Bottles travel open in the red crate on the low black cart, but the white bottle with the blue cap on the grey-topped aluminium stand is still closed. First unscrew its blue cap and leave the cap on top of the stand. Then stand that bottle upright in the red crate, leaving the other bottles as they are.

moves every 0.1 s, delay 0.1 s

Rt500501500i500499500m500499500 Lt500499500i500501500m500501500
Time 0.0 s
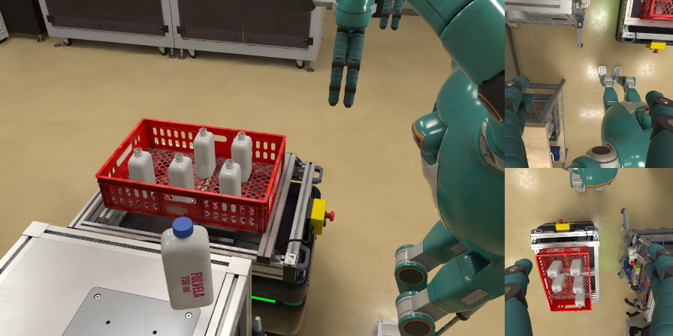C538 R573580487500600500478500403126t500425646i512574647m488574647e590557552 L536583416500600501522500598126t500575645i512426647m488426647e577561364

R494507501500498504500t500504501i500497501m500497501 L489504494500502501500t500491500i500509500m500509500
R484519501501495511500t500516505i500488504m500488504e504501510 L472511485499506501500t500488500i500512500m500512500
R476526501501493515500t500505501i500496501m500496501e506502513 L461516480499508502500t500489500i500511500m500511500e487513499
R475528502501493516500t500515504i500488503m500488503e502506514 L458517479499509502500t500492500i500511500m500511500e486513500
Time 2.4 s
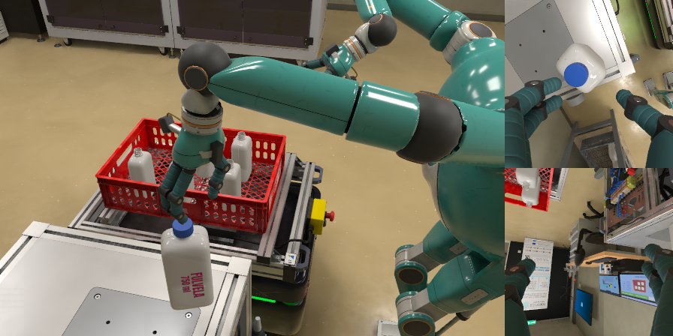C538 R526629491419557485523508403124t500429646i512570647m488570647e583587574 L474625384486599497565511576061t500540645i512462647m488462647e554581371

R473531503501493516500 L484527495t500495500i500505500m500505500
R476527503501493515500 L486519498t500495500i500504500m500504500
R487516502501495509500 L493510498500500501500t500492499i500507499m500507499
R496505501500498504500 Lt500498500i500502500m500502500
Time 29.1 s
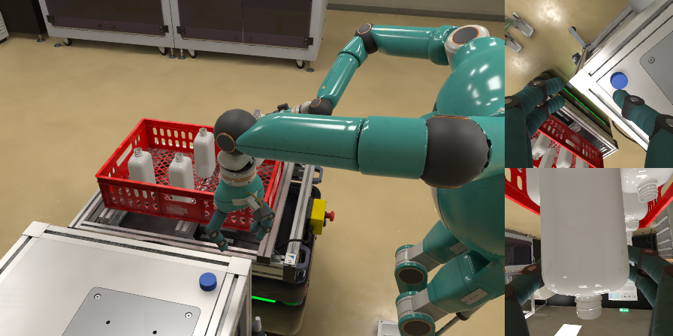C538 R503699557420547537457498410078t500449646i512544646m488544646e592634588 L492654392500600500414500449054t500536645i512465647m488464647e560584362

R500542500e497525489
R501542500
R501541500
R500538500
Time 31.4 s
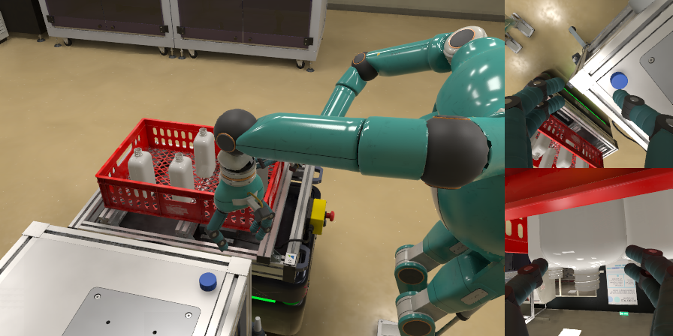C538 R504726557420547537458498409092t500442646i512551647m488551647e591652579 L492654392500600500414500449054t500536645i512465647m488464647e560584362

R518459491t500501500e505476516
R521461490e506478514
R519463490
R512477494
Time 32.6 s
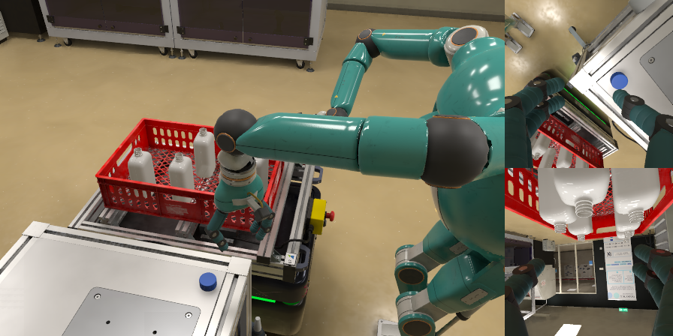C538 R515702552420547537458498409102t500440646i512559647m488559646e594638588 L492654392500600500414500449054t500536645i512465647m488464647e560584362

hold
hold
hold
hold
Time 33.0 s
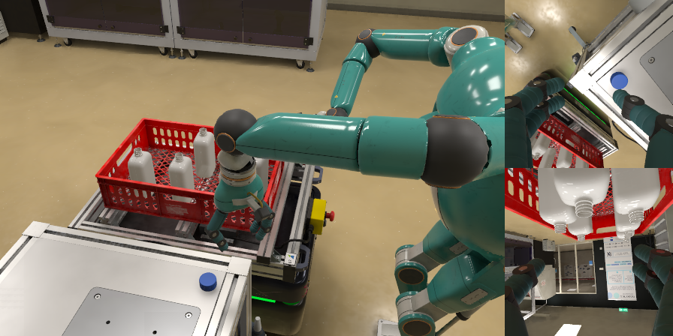C538 R515702552420547537458498409102t500440646i512559647m488559646e594638588 L492654392500600500414500449054t500536645i512465647m488464647e560584362

done
